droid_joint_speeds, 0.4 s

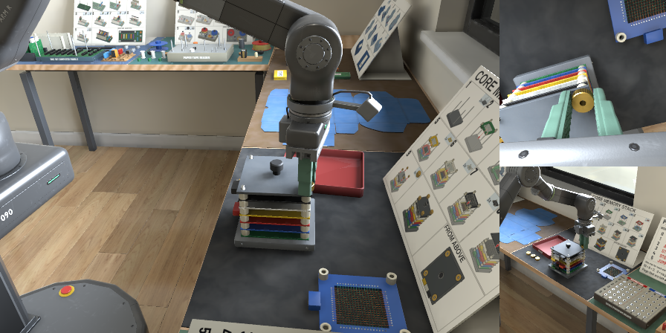R joints -10 59 55 0 66 -167, 713 45 879, 0 0 -100, -6 -100 0, 23. Torso joints 453. Base. Camera 789 -516 1241, -26 83 -50, 96 27 -4

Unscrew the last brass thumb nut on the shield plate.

[0.00, 0.00, 0.00, 0.00, 0.00, 0.35, 0.65, 0.000, 0.000, 0.000, 0.000]
